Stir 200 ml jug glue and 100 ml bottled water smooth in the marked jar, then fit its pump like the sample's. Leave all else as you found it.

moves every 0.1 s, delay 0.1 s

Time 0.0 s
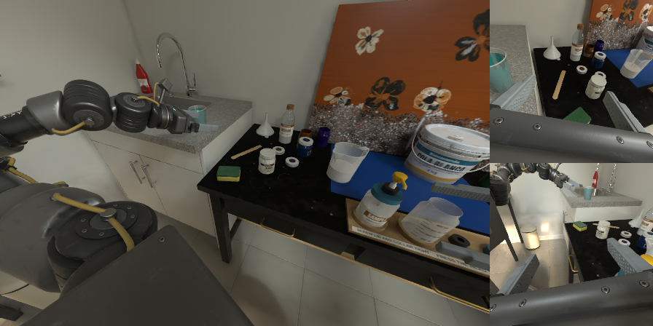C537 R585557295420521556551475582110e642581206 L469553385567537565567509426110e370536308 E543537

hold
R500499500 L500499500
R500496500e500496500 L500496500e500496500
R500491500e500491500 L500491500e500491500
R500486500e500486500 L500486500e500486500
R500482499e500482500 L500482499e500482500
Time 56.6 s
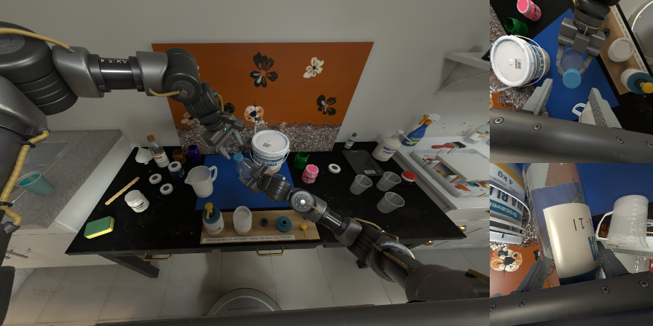C546 R503638373451545575433536435070e594625290 L492595362534593516440535428060e416518319 E497546

hold
hold
hold
R501498498
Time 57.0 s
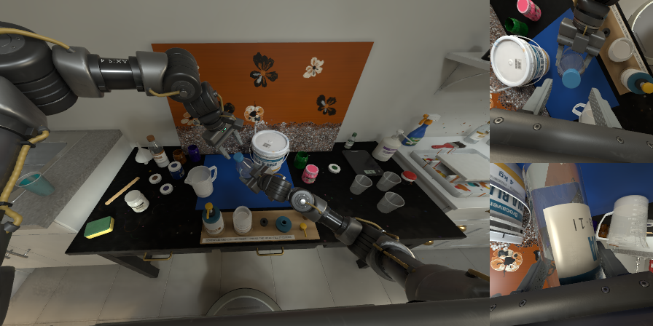C546 R504638373451545575433536435070e595625290 L492595362534593516440535428060e416518319 E497546

L500499498
hold
hold
hold
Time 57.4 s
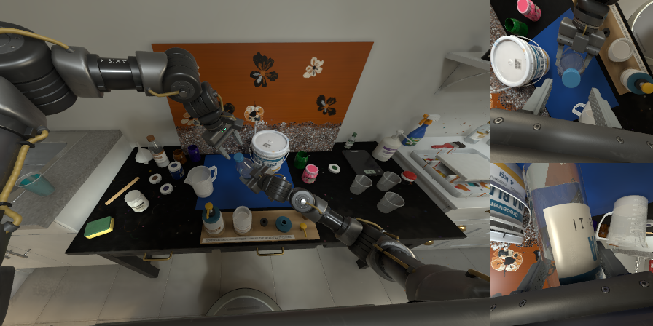C546 R504638373451545575433536435070e595625290 L492595362534593516440535428060e416518319 E497546

L501503500502504501500
L502507501503508502500
L505514502504511502500
L507519503505512502500
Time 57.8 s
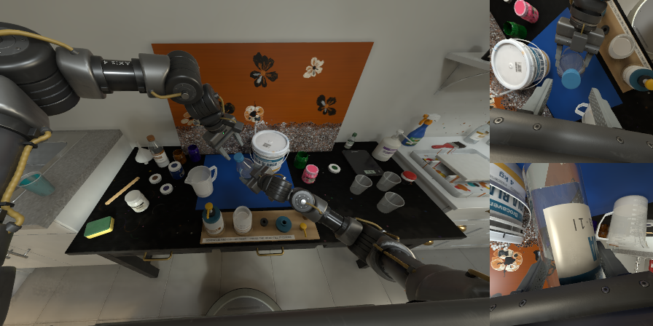C546 R504638373451545575433536435070e595625290 L493597362534593516434535434060e417518320 E497546

L508522503504509502500
L507520503
L505514502
L503508501500500500494
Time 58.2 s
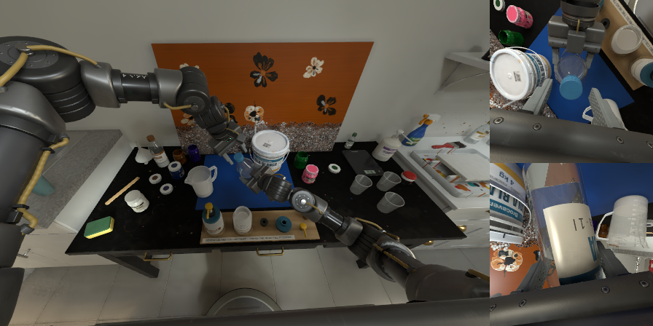C546 R504638373451545575433536435070e595625290 L495605364533593517427537442060e420522322 E497546

hold
hold
hold
L500499499500500499494
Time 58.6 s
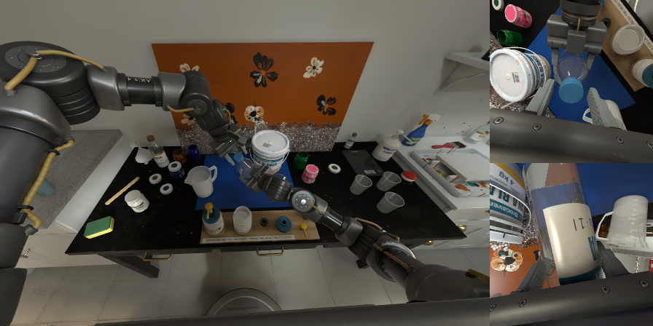C546 R504638373451545575433536435070e595625290 L496607364533593516427536442054e421524322 E497546

hold
L500500499500500500494
hold
L500499499500500500494
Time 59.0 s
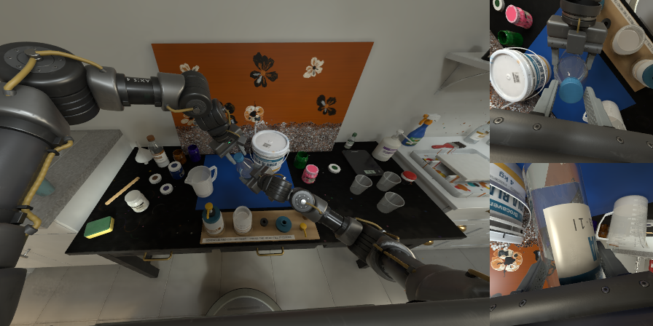C546 R504638373451545575433536435070e595625290 L496607364534593516427537442042e421524322 E497546

hold
L500499499500500500494
hold
L500500499499496499500
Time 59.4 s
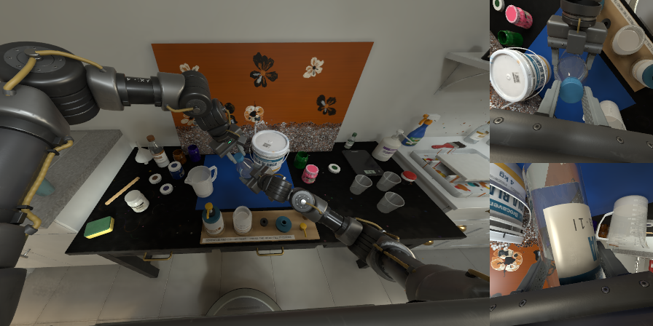C546 R504638373451545575433536435070e595625290 L496607364534593516427537442034e421524322 E497546

L500500500492478496500
L500499500485457493494
L500499500480444490500
L500499500479440489500
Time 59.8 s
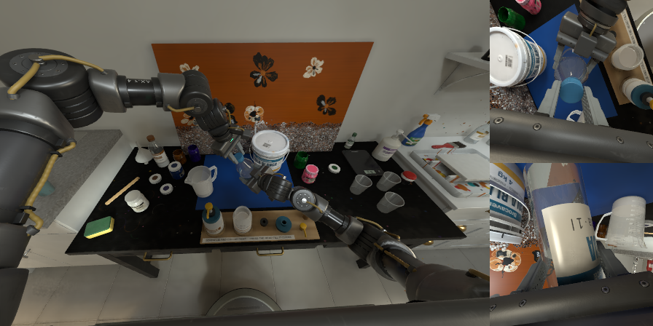C546 R504638373450546574434535433070e595624290 L496607364533593517455531416034e421526323 E497546

R500498500502503500500 L499499500479441489500
L499499499479443490500
L499499499479443490500
L500499499479443490500
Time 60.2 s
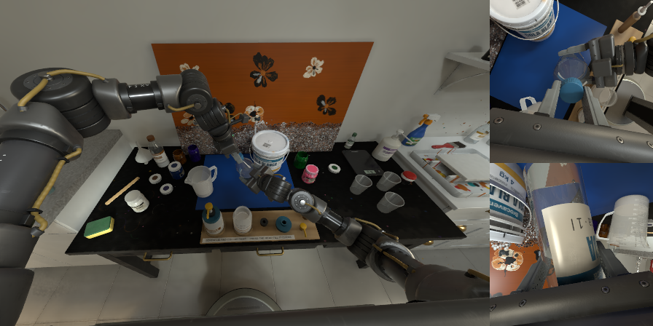C546 R504638373452545575433536435070e594625290 L496606364533593516536504407034e419533324 E497546

L500499499479442490500
L500499499479442490500e499511501
L500499499479443490500
L500499499479443490500e500501500
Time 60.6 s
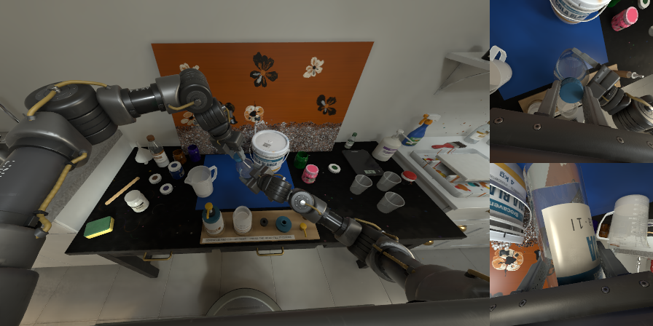C546 R504637373452545575432536436070e594625290 L496606364533593517589474463034e419538325 E497546

L500499499479443490500
R501498499501499500500 L501499499479443490500e500498500
L501499498479442490500e499500500
R500498500 L500499499479443490500e501497500
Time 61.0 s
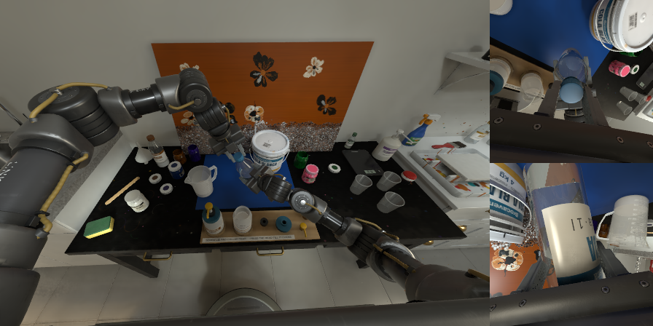C546 R504637373452545575433536435070e595625290 L496606364534593516581463545034e419540325 E497546

L500499499479443490500e499501500
L500499499479443489500e500500500
L500499499479442489500e499502500
L500499499479443489500e500499500
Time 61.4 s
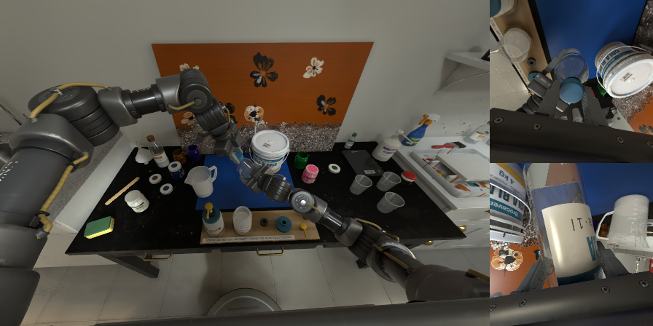C546 R504638373451545575433536435070e595625290 L496606364533593517526474593034e419540325 E497546

L500499499479443489500e499502500
R500498499500500500500 L500499499479443489500e498497499
L500499499479443489500
L500498499480446490500e498496499
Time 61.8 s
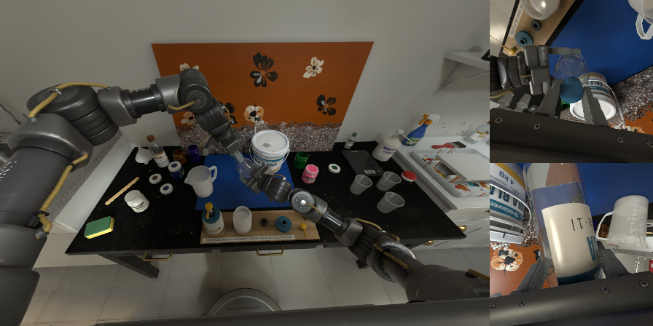C546 R504637373451545575433536435070e595625290 L496606364533593516441507580034e419539325 E497546

L499497498487465493500
L498495498
hold
hold
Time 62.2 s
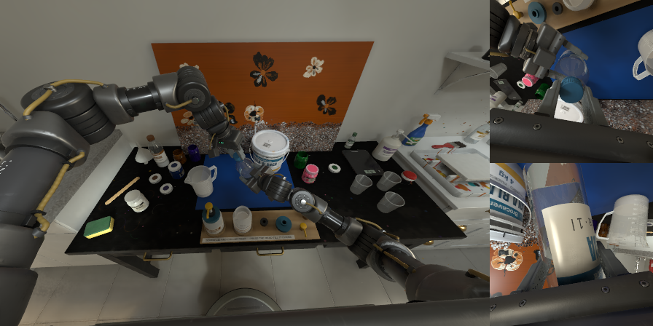C546 R504637373451545575433536435070e595625290 L495604364534593516415523548034e418538325 E497546

hold
R502502500 L496490498
R505505499501500499500 L493480493501502500500
R513507493507498495500 L491477479508513499500
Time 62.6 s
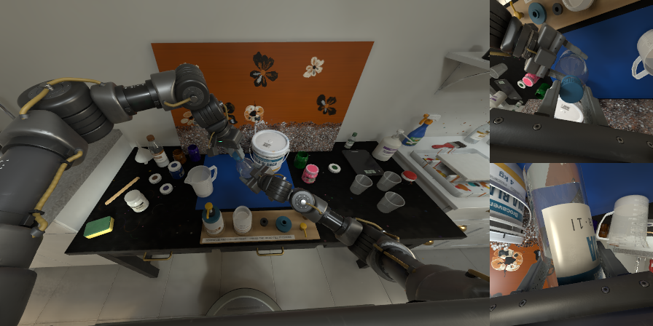C546 R504638373451545575433536435070e595625289 L494602363534592516415523548034e417537324 E497546

R520505486513496490500 L492482464515527499500
R526506481517495487500 L493488452522539499500
R526504481518495488500 L494495447526544499500e458505485
R525506482518496488500 L496506449528545499500e462514486
